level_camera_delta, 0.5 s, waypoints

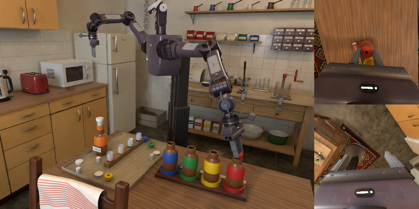R -495 151 1777, 0 100 0, -33 0 94, 110. L 352 455 825, 27 93 -24, -66 0 -75, 36. Base. Camera 646, 1 29 96, 100 -3 0

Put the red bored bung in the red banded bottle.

R499500502500500500500 L499520502500500500490 B500500500
